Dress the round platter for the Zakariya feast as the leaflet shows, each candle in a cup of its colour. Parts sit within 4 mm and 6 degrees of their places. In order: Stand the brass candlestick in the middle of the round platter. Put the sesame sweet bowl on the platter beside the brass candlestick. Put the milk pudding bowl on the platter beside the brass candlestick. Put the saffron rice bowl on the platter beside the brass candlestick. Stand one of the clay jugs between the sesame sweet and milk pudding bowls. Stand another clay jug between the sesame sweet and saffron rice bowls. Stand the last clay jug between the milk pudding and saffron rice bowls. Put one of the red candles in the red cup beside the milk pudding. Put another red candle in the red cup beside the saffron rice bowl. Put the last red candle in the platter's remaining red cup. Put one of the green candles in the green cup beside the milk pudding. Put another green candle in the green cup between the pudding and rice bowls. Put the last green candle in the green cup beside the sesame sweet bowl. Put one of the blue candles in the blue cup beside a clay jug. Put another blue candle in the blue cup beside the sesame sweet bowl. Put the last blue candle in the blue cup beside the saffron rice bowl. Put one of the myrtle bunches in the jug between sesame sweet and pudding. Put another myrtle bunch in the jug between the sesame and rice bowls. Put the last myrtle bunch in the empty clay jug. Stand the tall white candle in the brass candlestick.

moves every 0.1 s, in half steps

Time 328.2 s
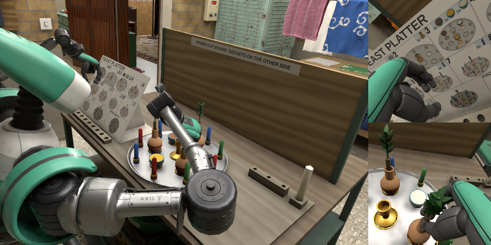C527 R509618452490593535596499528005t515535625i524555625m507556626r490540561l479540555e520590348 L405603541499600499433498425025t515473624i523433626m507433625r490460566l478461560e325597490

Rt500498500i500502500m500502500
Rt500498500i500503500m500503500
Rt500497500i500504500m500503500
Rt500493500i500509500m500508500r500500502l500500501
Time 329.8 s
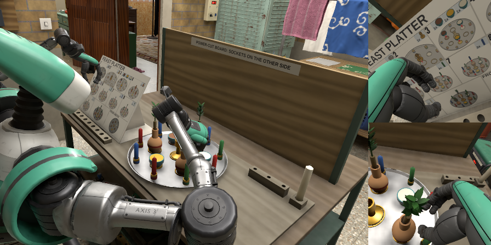C527 R514617443490593536596499529026t515526625i524566625m507567625r490540566l479539559e519591338 L405603541499600499433498425025t515473624i523433626m507433625r490460566l478461560e325597490

R495502507508500501500
R489506514518500503500
R487508518522500504500
R484508522522500504500t500504500i499497500m500497500
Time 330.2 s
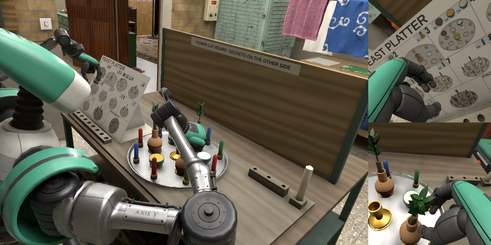C527 R513617445489589543596498529026t515526625i524566625m507567625r490540566l479539559e519593336 L405603541499600499433498425025t515473624i523433626m507433625r490460566l478461560e325597490

R486506522514500502500t500507500i499495500m500495500
R489504518
R492502513t500506499i500495500m500495500
Rt500506499i500495500m500495500
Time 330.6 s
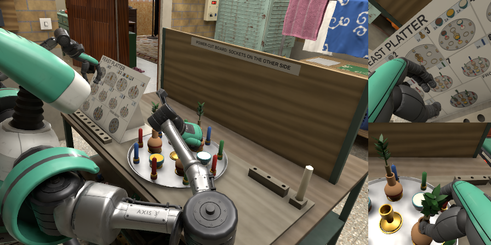C527 R510618450488585551596497528014t515533625i523561625m507562625r490540566l479539559e520595339 L405603541499600499433498425025t515473624i523433626m507433625r490460566l478461560e325597490

Ri500495500m500495500
R500500500i500495500m500495500
Rt499498500i500495500m499500500
Ri500494500
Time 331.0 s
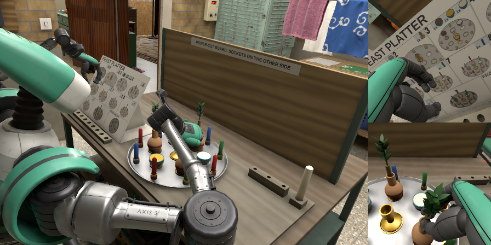C527 R510619450488585551596497528007t515535624i524556626m507559626r490540566l479539559e520595339 L405603541499600499433498425025t515473624i523433626m507433625r490460566l478461560e325597490

R500496500t500502499i500498499m500498499
R500482500t501508498m500495499r500500499l500500499
R500466500t501510498i500500499r500500497l500500497e500482502
R500452500494502499500t501506499m500497499e499470516
